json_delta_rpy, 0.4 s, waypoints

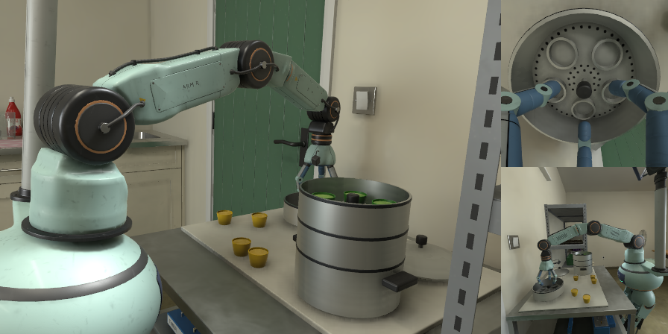R 654 173 97, -1 0 -100, -17 99 0, 66, tips 0 -41 146, 36 21 147, -36 21 147. Base. Camera -121 -662 394, 53 83 -19, 85 -53 3

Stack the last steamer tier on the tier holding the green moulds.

{"arm": {"position": {"x": 0.2, "y": 0.1, "z": -6.6}, "rotation": {"roll": 0.1, "pitch": -0.2, "yaw": 0.0}, "grip": 0.38, "thumb": {"thumb_x": 0.0, "thumb_y": 11.0, "thumb_z": 1.0}, "index": {"index_x": -10.0, "index_y": -6.0, "index_z": 0.0}, "middle": {"middle_x": 10.0, "middle_y": -6.0, "middle_z": 0.0}}, "base": {"forward": -0.1, "left": 0.1, "turn_left": 0.0}}
